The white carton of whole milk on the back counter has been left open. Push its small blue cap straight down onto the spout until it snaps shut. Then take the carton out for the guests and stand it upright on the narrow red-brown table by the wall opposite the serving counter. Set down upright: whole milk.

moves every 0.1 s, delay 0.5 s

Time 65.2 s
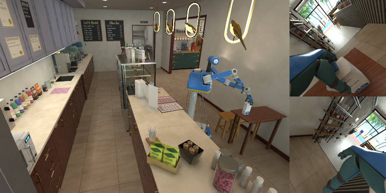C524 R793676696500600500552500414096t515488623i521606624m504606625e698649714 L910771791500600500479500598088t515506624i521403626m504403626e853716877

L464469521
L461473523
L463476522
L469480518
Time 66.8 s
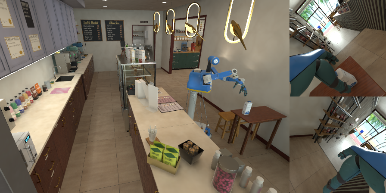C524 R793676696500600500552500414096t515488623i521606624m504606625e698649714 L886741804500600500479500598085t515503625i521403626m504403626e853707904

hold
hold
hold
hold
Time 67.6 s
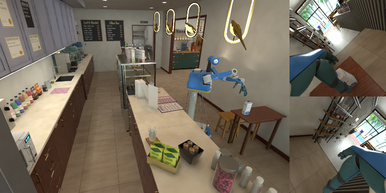C524 R793676696500600500552500414096t515488623i521606624m504606625e698649714 L886741804500600500479500598085t515503625i521403626m504403626e853707904

hold
hold
hold
hold
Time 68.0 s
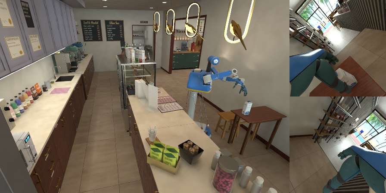C524 R793676696500600500552500414096t515488623i521606624m504606625e698649714 L886741804500600500479500598085t515503625i521403626m504403626e853707904

done
